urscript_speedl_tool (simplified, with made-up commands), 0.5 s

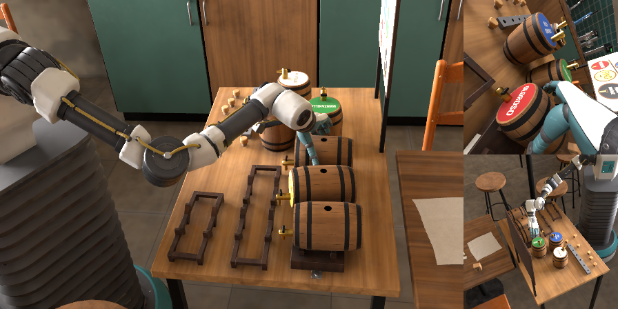R 151 818 1070, 35 93 -7, 16 1 99, 96, tips 12 -36 108, 21 115 119, 4 116 120, -12 115 116, -28 113 96. Base. Camera 918, -6 60 79, 100 10 0

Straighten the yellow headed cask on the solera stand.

speedl(in_tool([-0.001, -0.009, -0.072, 0.00, 0.00, 0.00]), a=5)
rq_move(0)
set_thumb([0.005, 0.040, 0.027])
set_index([0.000, 0.000, 0.000])
set_middle([0.000, 0.000, 0.000])
set_ring([0.000, 0.000, 0.000])
set_little([0.000, 0.000, 0.000])
set_base([0.000, 0.000, 0.000])
